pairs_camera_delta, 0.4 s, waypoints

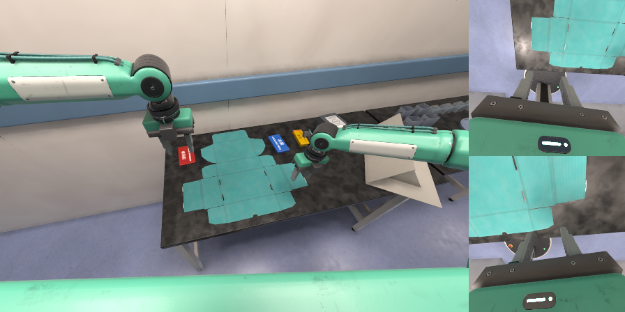R 263 81 694, -9 68 73, 97 -12 23, 50. L -157 -21 508, 3 65 76, 99 -11 5, 50. Base. Head -1 49. Camera 730, 0 -66 -75

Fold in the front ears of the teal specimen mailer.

R: position x=+0 y=+0 z=+0 rotation rx=+0.1 ry=+0.0 rz=+0.0 | L: position x=+17 y=+117 z=+84 rotation rx=+0.3 ry=-1.8 rz=-4.6 | base forward=+0 left=+0 turn_left=+0.0
